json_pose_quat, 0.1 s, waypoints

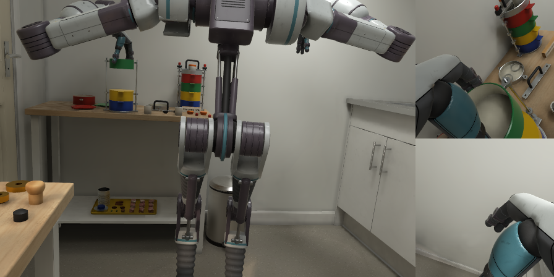R 650 -428 1158, 0 0 -100, 100 0 0, 119, tips 21 -14 152, 30 130 154, 6 130 155. L 549 493 1036, 2 2 -100, -95 32 -1, 117, tips 21 12 152, 30 -125 154, 6 -124 155. Base. Camera -1186 60 1023, 98 -1 -20, 0 -100 7
{"right": {"position": [0.650, -0.428, 1.158], "rotation": [0.001, 0.707, 0.707, 0.000], "gripper": 0.119, "thumb": [0.021, -0.014, 0.152], "index": [0.030, 0.130, 0.154], "middle": [0.006, 0.130, 0.155]}, "left": {"position": [0.549, 0.493, 1.036], "rotation": [0.012, -0.584, 0.812, 0.002], "gripper": 0.117, "thumb": [0.021, 0.012, 0.152], "index": [0.030, -0.125, 0.154], "middle": [0.006, -0.124, 0.155]}, "base": [0.000, 0.000, 0.000]}

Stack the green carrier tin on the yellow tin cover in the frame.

{"right": {"position": [0.650, -0.428, 1.159]}, "left": {"position": [0.549, 0.493, 0.986], "rotation": [0.011, -0.584, 0.812, -0.002], "gripper": 0.101, "thumb": [0.021, -0.014, 0.158], "index": [0.029, -0.107, 0.157], "middle": [0.006, -0.116, 0.155]}}
